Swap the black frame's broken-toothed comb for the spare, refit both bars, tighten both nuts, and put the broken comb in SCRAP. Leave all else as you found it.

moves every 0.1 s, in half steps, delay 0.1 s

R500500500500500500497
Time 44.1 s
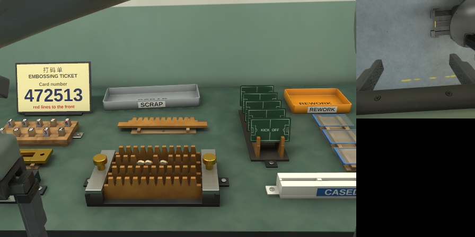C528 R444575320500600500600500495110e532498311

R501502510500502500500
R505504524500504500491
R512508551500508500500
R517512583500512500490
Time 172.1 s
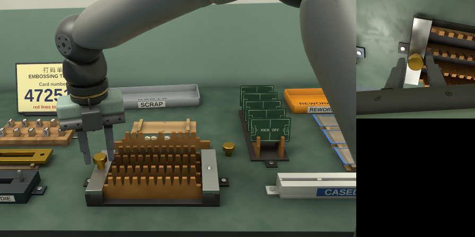C528 R460596391500600501595500531033e532507346

R502500500500382498500
R500498498500382500500
R500500500500382500500
R500502500500382500500
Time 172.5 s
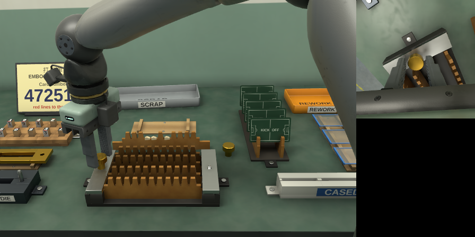C528 R460596391500600501535499594033e536508351

R498502500500382500500
R500500500500382500500
R500500500500382498500
R500500500500382498500e518518536
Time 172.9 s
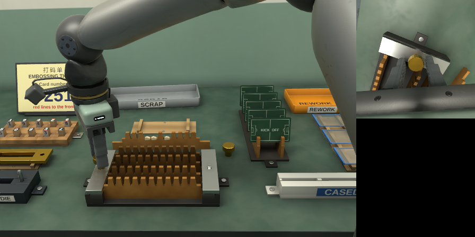C528 R460596391500600500448500585033e539510357

R500500500500384500500
R500500502500384500500
R500500500500382500500
R500500500498382500500
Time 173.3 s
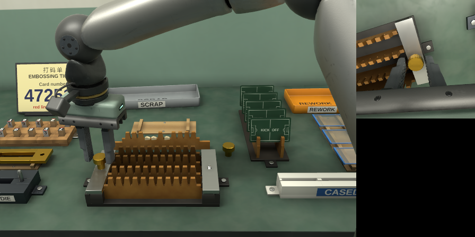C528 R460596391500600500401500513033e543514364

R500500500500390500500
R500500500500432500500
R500500500500476500500
hold
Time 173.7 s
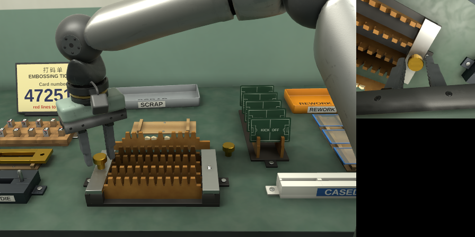C528 R460596391500600500413500451033e546518370

hold
R500500500500500500467
hold
hold
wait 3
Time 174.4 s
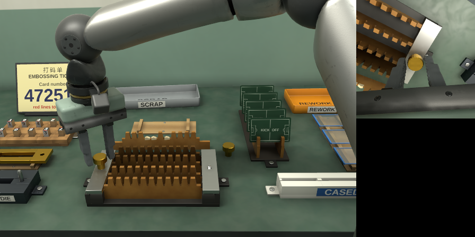C528 R460596391500600500413500451025e546518370

R500500500500510500500
R500500500500550500500
R500502500500594500500
R500502500500614500500
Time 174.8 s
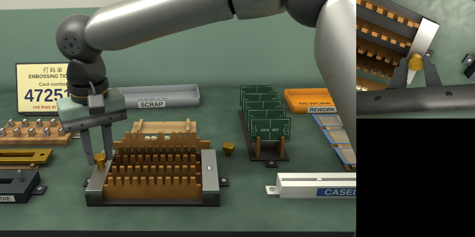C528 R460596391500600500406500466024e545517369

R500500500500618500500
R500500500500618500500e487484471
R500502500500618500500
R500502500500618500500
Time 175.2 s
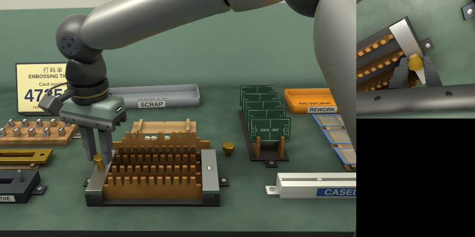C528 R460596391500600500414500551024e542513362

R500502500500618500500
R500502500500618500500
R500502500500618500500
R500500500500618500500
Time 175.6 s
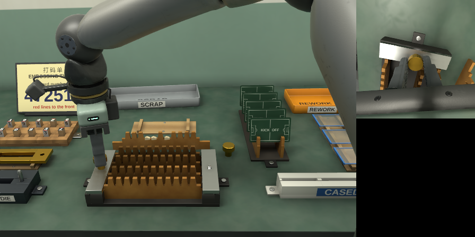C528 R460596391500600500486500599024e538510355

R500500500500618500500
R500500500500618500500
R500500500500618500500
R500500500500618500500
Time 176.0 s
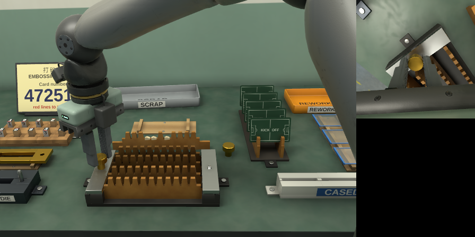C528 R460596391500600500569500573024e535508350

R500500500500618500500
R500500500500618500500
R500500500500618500500
R500500500500618500500
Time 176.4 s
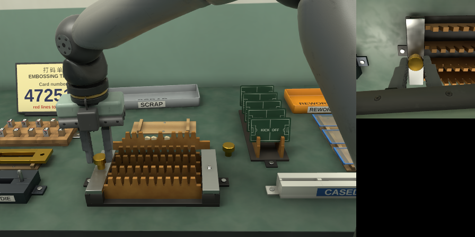C528 R460596391500600500600500492024e531507345

R500500500500616500500
R500500500500618500500
R500500500500618500500
R500500500500618500500
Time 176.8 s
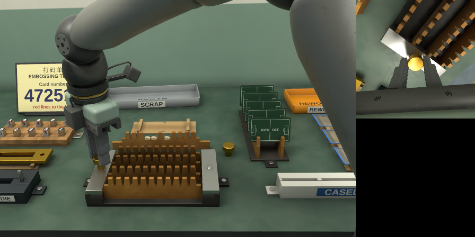C528 R460596391500600500556500417024e528506341

R500500500500610500500
R500500500500568500500e498500496
R500500500500524500500
hold
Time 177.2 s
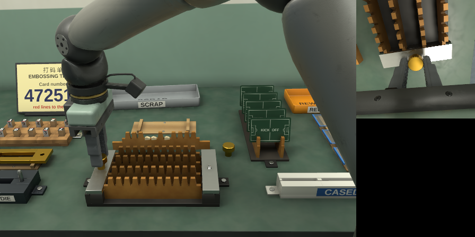C528 R460596391500600500485500401024e526506338

hold
R500500500500498500510
R500500500500498500509
R500500500500500500500
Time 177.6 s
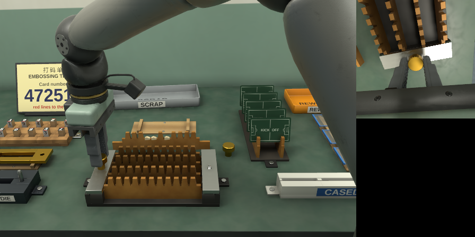C528 R460596391500600500484500401030e526506338

hold
R500500500500492500500
R500500500500450500500
R500500500500406500500
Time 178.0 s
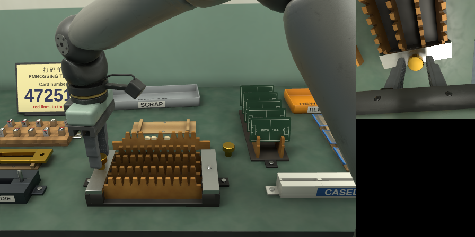C528 R460596391500600500486500401033e526506338

R500500500500386500500
R500502500500382500500
R500502500500382500500
R500500500500382500500
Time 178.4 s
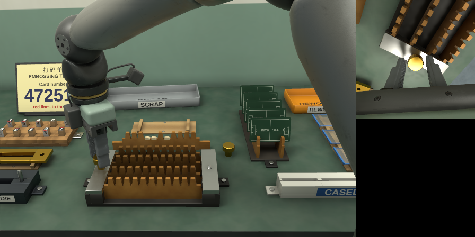C528 R460596391500600500561500421033e529506342

R500500500500382500500
R500500500500382500500
R500500500500382500500
R500500500500382498500
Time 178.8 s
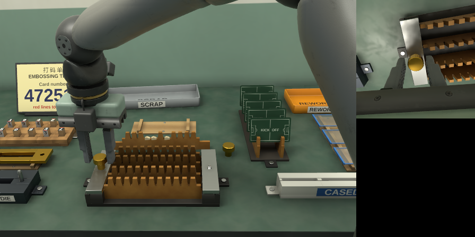C528 R460596391500600500600500498033e532507346

R500500500500382498500
R500500500500382500500
R502500500500382500500
R500500500500382500500
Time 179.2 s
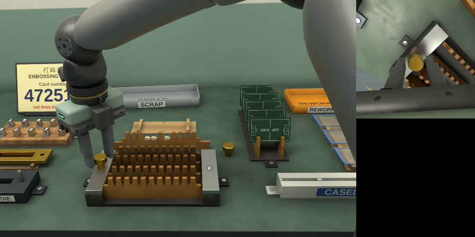C528 R460596391500600500564500577033e535508350

R500500500500382500500e517512530
R500500500500384500500
R500500500500382500500
R500500500500382500500
